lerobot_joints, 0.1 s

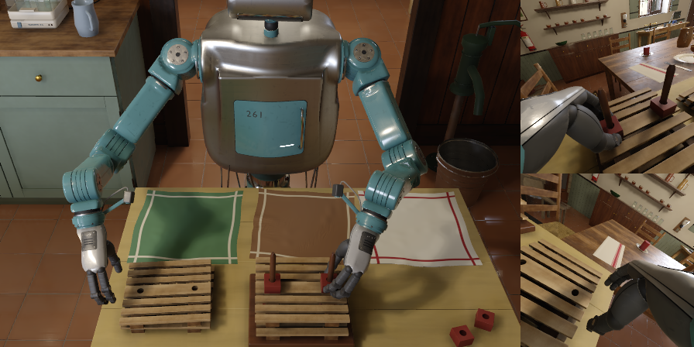R joints 53 35 -14 81 46 -78 12, 641 -344 871, 0 21 -98, 100 -1 0, 69, tips 15 5 125, 21 88 126, 4 89 126. L joints 61 22 -31 83 46 -71 39, 666 119 908, 0 -50 -87, -100 0 0, 29, tips 15 -24 124, 22 -67 126, 4 -68 125. Torso joints 228. Base. Camera 1398 -28 1779, -78 0 -62, 0 100 0
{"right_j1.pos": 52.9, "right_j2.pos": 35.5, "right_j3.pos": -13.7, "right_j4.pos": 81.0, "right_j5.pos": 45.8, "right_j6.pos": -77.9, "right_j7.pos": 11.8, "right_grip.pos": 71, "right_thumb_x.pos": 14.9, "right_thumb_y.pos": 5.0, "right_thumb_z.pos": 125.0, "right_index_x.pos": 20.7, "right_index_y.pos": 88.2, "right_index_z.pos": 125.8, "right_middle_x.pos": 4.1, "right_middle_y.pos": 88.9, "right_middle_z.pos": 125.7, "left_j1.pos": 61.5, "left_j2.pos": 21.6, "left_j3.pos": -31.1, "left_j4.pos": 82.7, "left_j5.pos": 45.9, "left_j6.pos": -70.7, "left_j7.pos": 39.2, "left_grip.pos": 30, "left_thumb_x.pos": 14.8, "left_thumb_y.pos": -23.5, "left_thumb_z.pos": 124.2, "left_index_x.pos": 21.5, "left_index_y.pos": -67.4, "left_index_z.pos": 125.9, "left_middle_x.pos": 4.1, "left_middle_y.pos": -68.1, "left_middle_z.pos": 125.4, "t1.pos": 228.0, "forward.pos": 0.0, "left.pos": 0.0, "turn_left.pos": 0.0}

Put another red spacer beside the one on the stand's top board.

{"right_j1.pos": 52.9, "right_j2.pos": 35.5, "right_j3.pos": -13.8, "right_j4.pos": 81.0, "right_j5.pos": 45.8, "right_j6.pos": -77.9, "right_j7.pos": 11.8, "right_grip.pos": 71, "right_thumb_x.pos": 15.3, "right_thumb_y.pos": 5.3, "right_thumb_z.pos": 124.9, "right_index_x.pos": 20.7, "right_index_y.pos": 88.4, "right_index_z.pos": 125.7, "right_middle_x.pos": 4.2, "right_middle_y.pos": 88.7, "right_middle_z.pos": 125.7, "left_j1.pos": 61.2, "left_j2.pos": 21.6, "left_j3.pos": -31.1, "left_j4.pos": 82.6, "left_j5.pos": 45.8, "left_j6.pos": -70.4, "left_j7.pos": 39.1, "left_grip.pos": 15, "left_thumb_x.pos": 14.9, "left_thumb_y.pos": -25.5, "left_thumb_z.pos": 123.8, "left_index_x.pos": 21.6, "left_index_y.pos": -65.9, "left_index_z.pos": 125.4, "left_middle_x.pos": 4.1, "left_middle_y.pos": -67.6, "left_middle_z.pos": 124.9, "t1.pos": 228.0, "forward.pos": 0.0, "left.pos": 0.0, "turn_left.pos": 0.0}
